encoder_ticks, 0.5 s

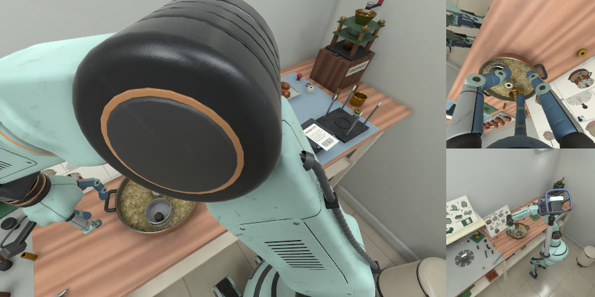R joints -48 21 92 -14 66 42, 345 340 183, 2 -14 -99, 98 21 -1, 44, tips 0 -27 147, 13 14 156, -39 22 147. Torso joints 268. Base. Head -32 52. Camera 36 171 650, 52 -33 -79, -53 -85 0
1502,2292,3099,1893,2803,2525,44,0,-27,147,13,14,156,-39,22,147,268,0,0,2048,1684,2639

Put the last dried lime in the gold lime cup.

1503,2290,3100,1893,2802,2524,44,0,-27,147,12,13,156,-39,23,147,268,-11,74,2049,1685,2639
